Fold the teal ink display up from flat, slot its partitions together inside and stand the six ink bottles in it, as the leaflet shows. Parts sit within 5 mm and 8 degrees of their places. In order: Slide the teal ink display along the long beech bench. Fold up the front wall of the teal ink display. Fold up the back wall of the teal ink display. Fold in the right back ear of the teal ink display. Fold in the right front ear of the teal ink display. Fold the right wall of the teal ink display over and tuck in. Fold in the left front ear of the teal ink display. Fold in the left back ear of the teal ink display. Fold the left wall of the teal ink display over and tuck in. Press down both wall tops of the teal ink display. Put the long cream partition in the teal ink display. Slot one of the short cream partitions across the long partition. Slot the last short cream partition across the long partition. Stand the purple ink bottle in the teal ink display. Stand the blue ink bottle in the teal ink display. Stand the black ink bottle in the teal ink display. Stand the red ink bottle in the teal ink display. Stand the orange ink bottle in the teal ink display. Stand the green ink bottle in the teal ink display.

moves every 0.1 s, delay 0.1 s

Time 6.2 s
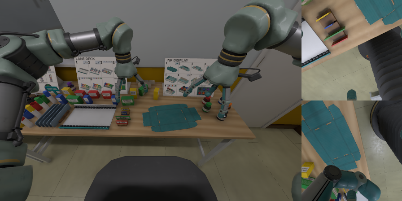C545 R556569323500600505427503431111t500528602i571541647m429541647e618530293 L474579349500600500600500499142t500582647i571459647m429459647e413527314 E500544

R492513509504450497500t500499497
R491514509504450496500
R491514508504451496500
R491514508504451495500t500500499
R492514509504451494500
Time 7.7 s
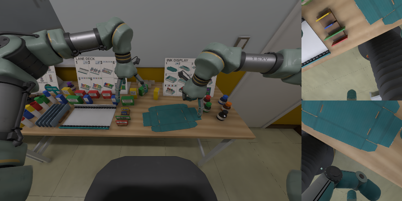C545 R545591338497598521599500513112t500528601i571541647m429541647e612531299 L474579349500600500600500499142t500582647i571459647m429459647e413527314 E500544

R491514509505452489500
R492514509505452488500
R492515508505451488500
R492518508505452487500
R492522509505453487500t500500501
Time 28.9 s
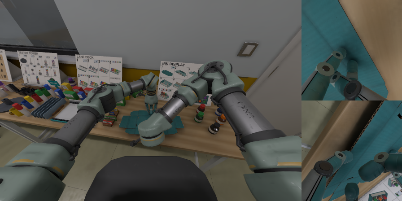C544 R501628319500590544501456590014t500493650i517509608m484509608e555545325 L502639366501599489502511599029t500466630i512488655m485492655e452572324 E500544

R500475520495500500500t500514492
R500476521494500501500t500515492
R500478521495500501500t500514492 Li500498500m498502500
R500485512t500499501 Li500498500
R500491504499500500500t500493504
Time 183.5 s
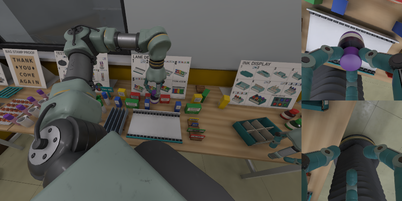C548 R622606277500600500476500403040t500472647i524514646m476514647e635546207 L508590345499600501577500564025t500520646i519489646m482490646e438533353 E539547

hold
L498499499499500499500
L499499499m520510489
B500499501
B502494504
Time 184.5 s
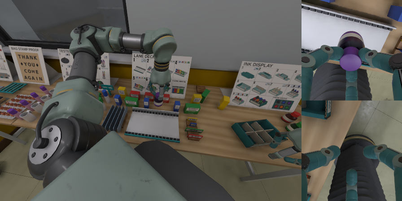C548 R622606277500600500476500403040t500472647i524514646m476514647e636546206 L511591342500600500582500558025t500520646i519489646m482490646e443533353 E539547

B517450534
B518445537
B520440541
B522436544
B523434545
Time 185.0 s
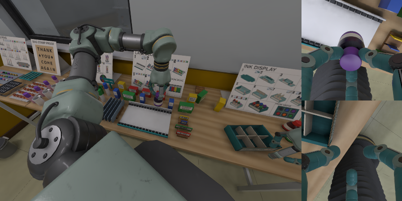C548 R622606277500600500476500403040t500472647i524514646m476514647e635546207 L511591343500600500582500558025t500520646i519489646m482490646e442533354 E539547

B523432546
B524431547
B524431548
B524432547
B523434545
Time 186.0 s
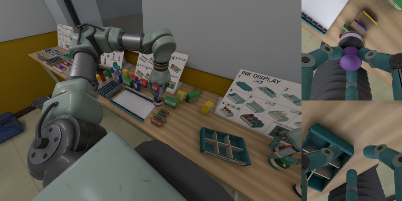C548 R621606277500600500476500403040t500472647i524514646m476514647e634546208 L510591343500600500582500558025t500520646i519489646m482490646e440533354 E539547

B512464525
B510471520
B507478514
B504486509
hold
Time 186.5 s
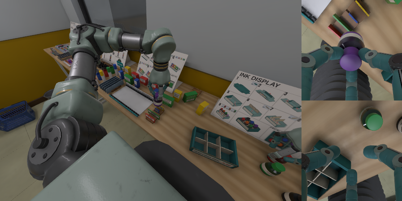C548 R621606277500600500476500403040t500472647i524514646m476514647e634546208 L510591343500600500582500558025t500520646i519489646m482490646e440533354 E539547

hold
hold
hold
hold
hold
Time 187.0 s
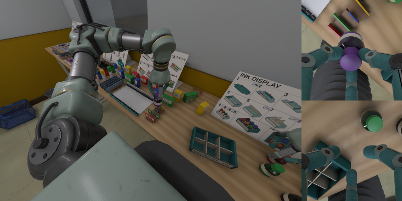C548 R622606277500600500476500403040t500472647i524514646m476514647e635546207 L511591343500600500582500558025t500520646i519489646m482490646e442533354 E539547

hold
hold
hold
E498500
E484500
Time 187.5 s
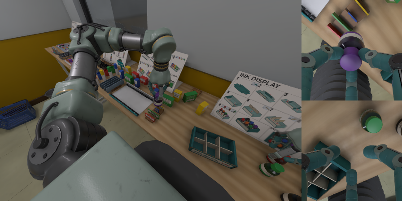C548 R622606277500600500476500403040t500472647i524514646m476514647e635546207 L511591343500600500582500558025t500520646i519489646m482490646e441533354 E539547

E457500
E422500
E390500
E366500
E354500
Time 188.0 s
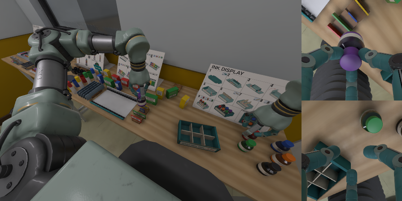C548 R605606307500600500503500400040t500472647i524514646m476514647e636546243 L481591342500600500564500577025t500520646i519489646m482490646e411533334 E524547

E355500
E368500
E394500
E429500
hold
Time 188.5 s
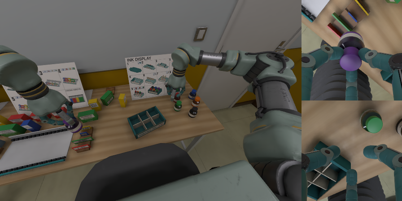C548 R527606357500600500568500427040t500472647i524514646m476514647e593546330 L411591301500600500497500600025t500520646i519489646m482490646e364533249 E483547

hold
hold
hold
hold
hold
R504499502 L504499502
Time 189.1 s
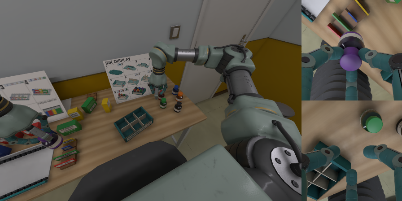C548 R510606360500600500577500436040t500472647i524514646m476514647e579546341 L403591288500600500484500599025t500520646i519489646m482490646e362533231 E475547

R520500519500499500500 L523500515500498500500
R539501539500498500500 L545501530500496500500m520509489
R553502553500498500500 L560501541500495500500
R557503556500498500500 L565501544500494500500
R556502555501498500500 L564501543500494500500
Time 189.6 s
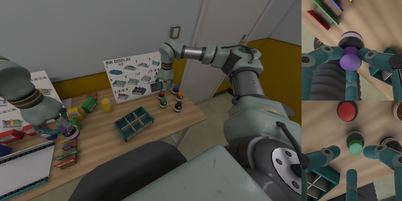C548 R524607374500600499579500438040t500472647i524514646m476514647e585546339 L419592300500600500479500598025t500520646i519489646m483489646e368533247 E475547

R554501553501497500500 L562502541501494500500
R552502552 L561502540501494500500
R549505548501498499500 L561502541501494500500
R533516532501498499500 L561502541501494499500
R515526515 L561502542501495499500
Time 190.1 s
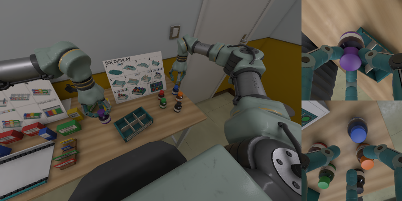C548 R549609398500600499580500441040t500472647i524514646m476514647e586546338 L448593320499600499469500595025t500519646i519489646m483489646e389533276 E475547

R502522502 L561501541501495499500
L560502540501495500500
L555507537501495500500
L548514532501495500500
L532523522
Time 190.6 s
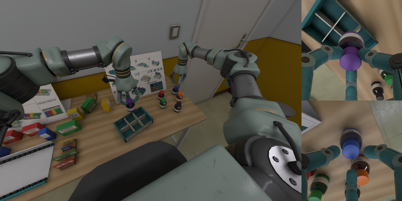C548 R551616400500600500581500442040t500472647i524514646m476514647e584550338 L475596339500600499461501592025t500519646i519489646m483489646e417535294 E475547

L517530512
L504533504
L500530500
L499519498
hold
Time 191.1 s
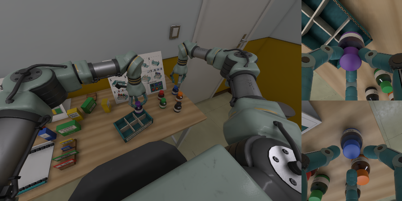C548 R550616400500600500581500442040t500472647i524514646m476514647e585550338 L482610344500600500460500591025t500519646i519489646m483489646e428544298 E475547

Li479510489m520510489
hold
hold
hold
hold
R499498498 L498498497500499500500
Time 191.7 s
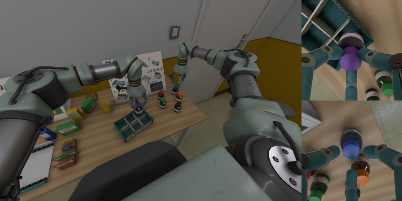C548 R550616400500600500581500442040t500472647i524514646m476514647e584550338 L482611344500600500460500591025t500519646i519489646m483489646e428545299 E475547

R499498498 L498498497
hold
hold
R499507497 L499501498
R499516496 L498505498
R499523495 L498513498
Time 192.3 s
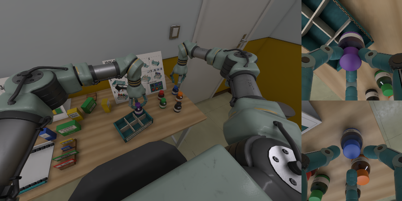C548 R550617400500600500581500442040t500472647i524514646m476514647e584550338 L482611343500600500459500591025t500519646i519489646m483489646e427546299 E475547

R499522497 L499520498
R499514498 L500524498
L500525498
L499520499
L499514498
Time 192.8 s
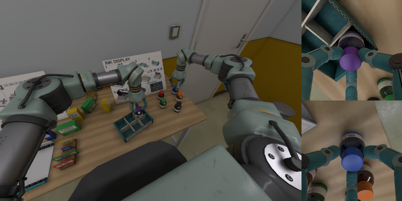C548 R550626400500600500581500442040t500472647i524514646m476514647e584555338 L482621343500600500459500591025t500519646i519489646m483489646e427552299 E475547

L500507498
R500498498 L500502498
hold
hold
hold
Rt500505500i497498500m504498500 Lt500490495i484508492m515508492
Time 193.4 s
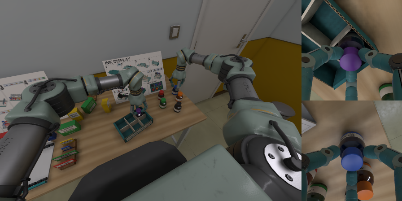C548 R550626400500600500581500442040t500472647i524514646m476514647e584555338 L482625343500600500459500591025t500519646i519489646m483489646e428555299 E475547

R499497498t500506500i496498500 Lt500496499i494503498m505503498
Rt500506500i496497500m504497500 L499498498t500501500i501500500m499500500
Rt500506500i496497500m504497500 Lt500502500i502499500m499499500
R500497498t500501500i496497500m504497500 Lt500503500i503498500m498498500
Ri500500499m505498500 L500495498t500504500i503498500m497498500
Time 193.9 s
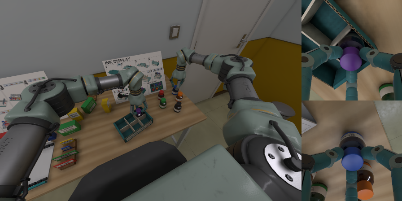C548 R550625400500600500581500442029t500478647i521512647m481511647e584555338 L482625343500600500459500591030t500522646i521488646m480489646e427554299 E475547

Rt500506498i495497498m504498498 L500479498m497498500
R500494498t500513495i488493494m511494494 L499460498m497498500
R500477498t500515493i484491492m514492492 L496447496t500502500
R499458498t500513494i484490492 L490446491500501500500
R499445498t500513494i484489492m514491492 L474457480500503500500t500502500m499500500
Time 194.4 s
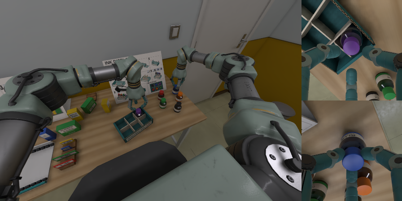C548 R550621399500600500581500442026t500481647i520512646m482510646e585553338 L481611342500600500459500591038t500526646i524486647m477486646e426546298 E475547

R497443496 L458470469500504500500
R488445489t500514494i482488491m516490491 L445485461500505499500e441493475
R476451480500500500500t500516493i480487489m518489490 L441494458500505499500e439500470
R462467467t500517492m519489489 L439498457499506500500e440502465
R452483458 L440499456499506500500
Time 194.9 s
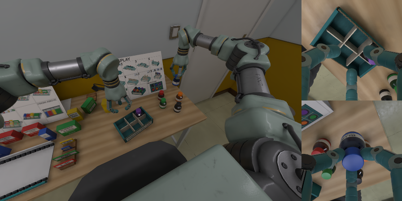C548 R545597395500600500581500442025t500480647i519512646m482510646e585541337 L460601328501600501465499594039t500528646i524486647m476486647e405538289 E475547

R445494452 L441499457499506501500
R443497451 L441499457499506500500
R442498450 L440499457499506500500
R442498451 L439499456500505500500
R442498451 L440500456500505501500
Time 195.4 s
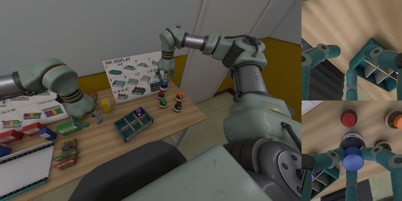C548 R519595374500600501581500442025t500481647i519512646m482510646e582539338 L432601309501600500475500597039t500528646i524486647m476486647e379538267 E475547

R443498451 L440499457500506501500
R443498450 L441499457499506500500
R443499451i480486488m520490489 L444499460499505500500
R443498451 L463499472
R444499452 L483499487500502501500
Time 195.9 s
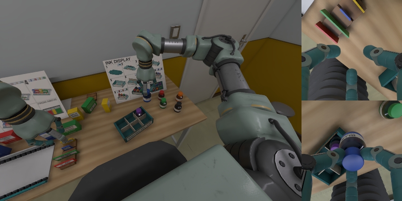C548 R492595352500600501581500442025t500481647i519512646m483510646e565539344 L405601290501600500483500599039t500528646i524486647m476486647e363538236 E475547

R449505456
R457513463
R471522474
R485529485
R495531493
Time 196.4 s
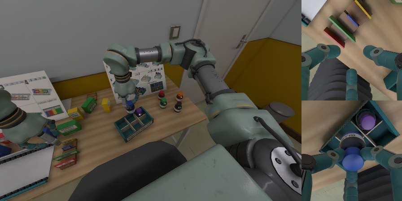C548 R472601335501600500581500442025t500481647i519512646m483510646e542542346 L403601289500600500484500599039t500528646i524486647m476486647e362539231 E475547

R500530497
R502519499
R502508500
hold
hold
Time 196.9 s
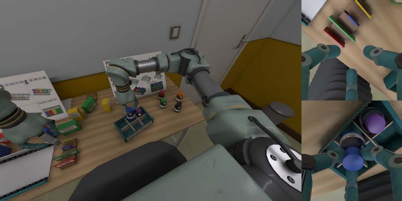C548 R471611334500600500581500442025t500481647i519512646m483510646e540550346 L403601289500600500484500599039t500528646i524486647m476486647e362538231 E475547

hold
hold
R502498500 L502498500
R503499501 L503498500
hold
R503499500 L503499500
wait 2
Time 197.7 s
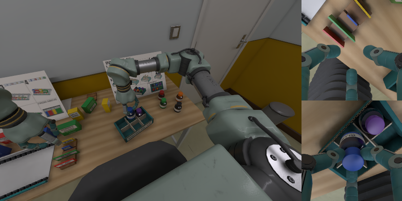C548 R471611335500600500581500442025t500481647i519512646m483510646e541550346 L403601289500600500484500599039t500528646i524486647m476486647e362538232 E475547

hold
R500501498
R499505498
R500513498
R501520499
R501524499
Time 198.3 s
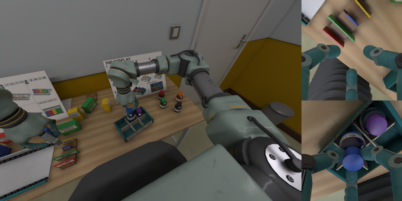C548 R471615335500600500581500442025t500481647i519512646m483510646e540552346 L403601289500600500484500599039t500528646i524486647m476486647e362538232 E475547

R501524499
R501520499
R501515499
hold
R501502500
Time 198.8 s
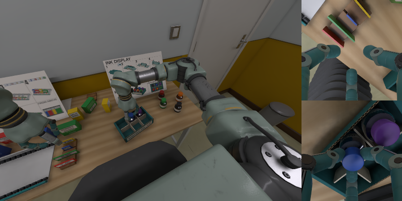C548 R471625334500600500581500442025t500481647i519512646m483510646e540559346 L403601289500600500484500599039t500528646i524486647m476486647e362538232 E475547

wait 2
R502499499t500508496i490492495m510494495
Rt500499500i499500500m501500500
Rt500499500i501501500m499501500
R501498500t500498500i502502500m498502500
Rt500497500i503502500m497502500
R502495500t500493500i505502500m495503500
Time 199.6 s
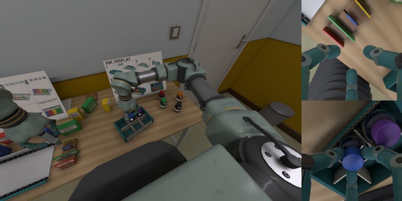C548 R471625335500600500581500442031t500478647i521513647m480511646e540559346 L403601289500600500484500599039t500528646i524486647m476486647e362538232 E475547

R503478500t500495500i503501500
R508460501i501500500
R524454506
R542463511
R559478517e558489498 L502498499
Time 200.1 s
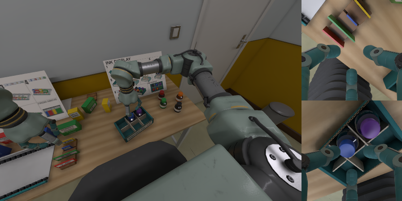C548 R476612336500600501581500442040t500472647i524514647m476514646e544551347 L404601289500600500484500599039t500528646i524486647m476486647e362538232 E475547

R568490520
R573498522
R572499522
R572499521
R571499521
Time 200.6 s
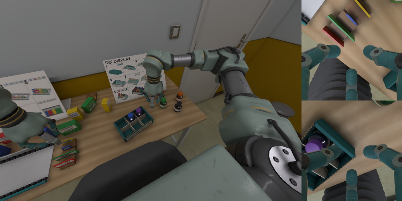C548 R507608346500600500581501442040t500472647i524514647m476514646e574548342 L403600289500600500484500599039t500528646i524486647m476486647e361538232 E475547

R572499521
R571499521
R570501521
R564505519
R542515512
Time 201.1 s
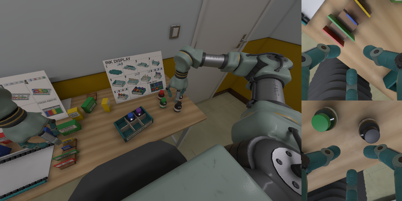C548 R540608356499600500581500442040t500472647i524514647m476514646e603548328 L403600289500600500484500599039t500528646i524486647m476486647e361538232 E475547

R519524505
R503521500
hold
hold
hold
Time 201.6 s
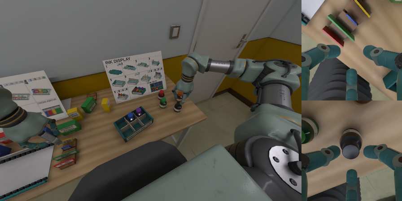C548 R548616358500600500581500442040t500472647i524514647m476514646e609551323 L403600289500600500484500599039t500528646i524486647m476486647e361538232 E475547

hold
hold
R500499499
R499499499
hold
R499499499
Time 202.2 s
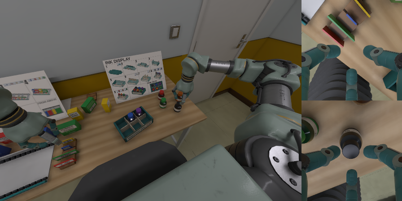C548 R548616358500600500581500442040t500472647i524514647m476514646e609551323 L403600289500600500484500599039t500528646i524486647m476486647e361538232 E475547

hold
hold
R499508497
R499517496
R499523497
R500521498
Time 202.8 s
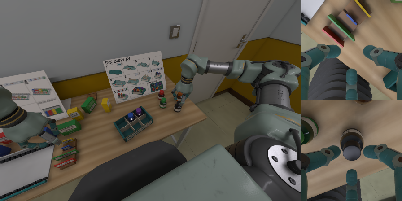C548 R547619358500600500581500442040t500472647i524514647m476514646e609553323 L403600289500600500484500599039t500528646i524486647m476486647e361538232 E475547

R500514499
hold
hold
hold
hold
hold
